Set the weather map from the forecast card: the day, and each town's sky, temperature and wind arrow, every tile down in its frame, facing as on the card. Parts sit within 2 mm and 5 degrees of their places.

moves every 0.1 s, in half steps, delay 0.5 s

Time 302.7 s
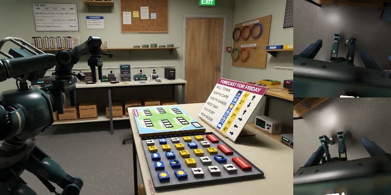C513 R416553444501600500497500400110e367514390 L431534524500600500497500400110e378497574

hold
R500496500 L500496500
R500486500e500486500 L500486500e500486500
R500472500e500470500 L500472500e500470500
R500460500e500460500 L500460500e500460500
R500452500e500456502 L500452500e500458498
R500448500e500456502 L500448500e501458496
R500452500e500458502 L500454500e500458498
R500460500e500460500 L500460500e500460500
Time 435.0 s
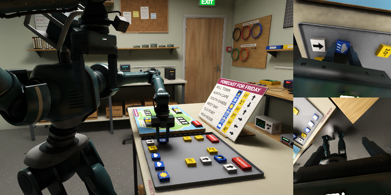C513 R473518363501600500460500408110e407479331 L520605466500600500600500503035e512530538

L498456510
L493454531
L490460555
L486474587500498500500
L484486609500496500500
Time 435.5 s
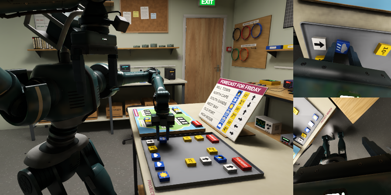C513 R473518363501600500460500408110e407479331 L520602466500600500600500503035e512529539

L481494621
L478498624502496500500
L478502626e361524563
L480502627502496502500
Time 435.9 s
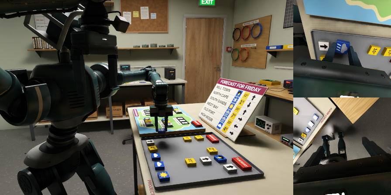C513 R473518363501600500460500408110e407479331 L519593475500600500600500504035e506527546

L480502627500496502500
L480502627500496500500
L478502626e388516503
L480500627502496500500e404514497
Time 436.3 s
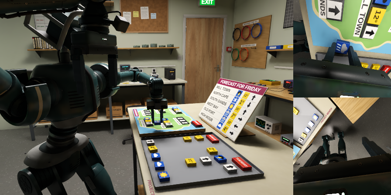C513 R473518363501600500460500408110e407479331 L515591501501600500600499506035e482530565

L480500625e420510492
L480500627502498500500e432504491
L480502627500496500500e449502490
L480502625e465500492
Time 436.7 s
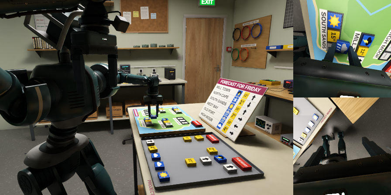C513 R473518363501600500460500408110e407479331 L510591528500600499600500509035e452534572

L480502623502498500500e473500494
L481502621502498498500e484496496
L485506603502496498500e496498499
L488512581e504502501
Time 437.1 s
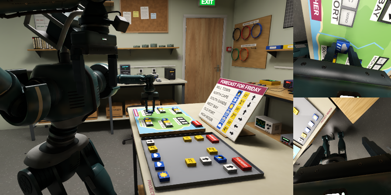C513 R473518363501600500460500408110e407479331 L506591556500600500599500511035e434536571

L494516552
L498516526500500500500
L500514508
L502510500
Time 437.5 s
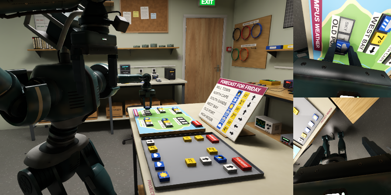C513 R473518363501600500460500408110e407479331 L502592582500600499599500514035e428536570

hold
hold
hold
L500504498
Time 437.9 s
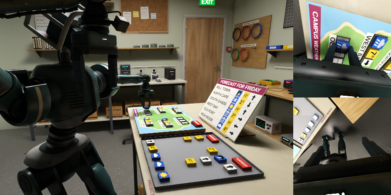C513 R473518363501600500460500408110e407479331 L500595592500600500599500515035e428537570

L500510498
L500512500
L500512500500498500500
L500512500
L500512500
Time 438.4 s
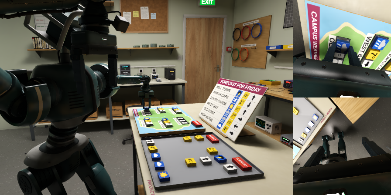C513 R473518363501600500460500408110e407479331 L501596592500600500599500515035e429537570

hold
hold
L500500500500500500510
L500500500500500500508
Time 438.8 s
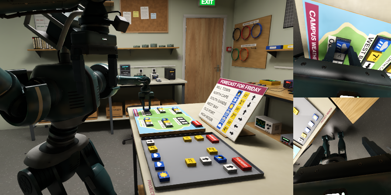C513 R473518363501600500460500408110e407479331 L501599591500600500599500515035e429537570

hold
hold
L500500500500500500507
L500494500
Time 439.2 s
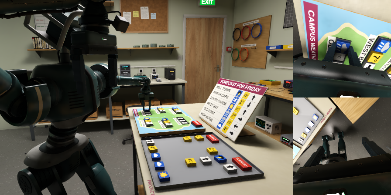C513 R473518363501600500460500408110e407479331 L501600591500600500599500515035e429537570

L500486500
L501478496e500500500
L505472487
L516472465500502500500
L526476440
